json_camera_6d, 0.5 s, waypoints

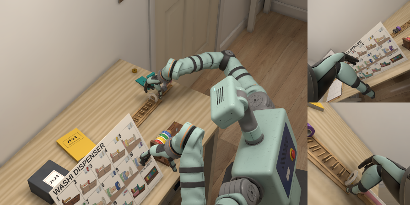R -3 -39 2151, 1 72 70, -84 -37 40, 39, tips 13 4 105, 13 75 105, 5 36 62. L 18 197 1538, 2 71 70, 95 22 -24, 81, tips 13 10 103, 18 -89 104, 3 -90 105. Base. Camera 1533, -1 -71 -70
{"right": {"position": [-0.003, -0.039, 2.151], "rotation": [-0.548, 0.588, -0.595, -0.836, -0.373, 0.401], "gripper": 0.039, "thumb": [0.013, 0.004, 0.105], "index": [0.013, 0.075, 0.105], "middle": [0.005, 0.036, 0.062]}, "left": {"position": [0.018, 0.197, 1.538], "rotation": [0.324, -0.666, 0.672, 0.946, 0.216, -0.242], "gripper": 0.081, "thumb": [0.013, 0.010, 0.103], "index": [0.018, -0.089, 0.104], "middle": [0.003, -0.090, 0.105]}, "base": [0.000, 0.000, 0.000]}

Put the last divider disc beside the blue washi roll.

{"right": {"position": [-0.003, -0.025, 2.164], "rotation": [-0.549, 0.587, -0.595, -0.836, -0.377, 0.400], "gripper": 0.037, "thumb": [0.013, 0.006, 0.105], "index": [0.013, 0.072, 0.105], "middle": [0.005, 0.036, 0.062]}, "left": {"position": [0.018, 0.197, 1.538], "rotation": [0.324, -0.666, 0.672, 0.946, 0.216, -0.242], "gripper": 0.081, "thumb": [0.013, 0.010, 0.103], "index": [0.018, -0.089, 0.104], "middle": [0.003, -0.090, 0.105]}, "base": [0.000, 0.000, 0.000]}
